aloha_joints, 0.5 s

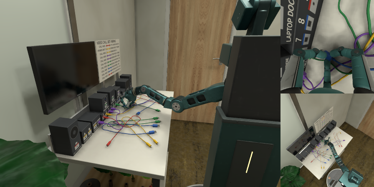R joints -64 50 56 21 -38 158, 356 666 9, 11 50 -86, -17 -84 -51, 14, tips 0 -11 134, 15 9 136, -16 9 137. Torso joints 487. Base. Camera -714 287 535, 91 22 -35, 22 -97 -1
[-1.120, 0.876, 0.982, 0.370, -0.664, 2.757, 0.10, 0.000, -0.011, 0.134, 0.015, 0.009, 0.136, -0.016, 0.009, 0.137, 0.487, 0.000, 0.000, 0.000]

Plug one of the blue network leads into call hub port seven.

[-1.103, 0.883, 1.099, 0.345, -0.783, 2.798, 0.00, 0.000, -0.007, 0.132, 0.003, 0.001, 0.128, -0.002, 0.001, 0.128, 0.487, 0.000, 0.000, 0.000]
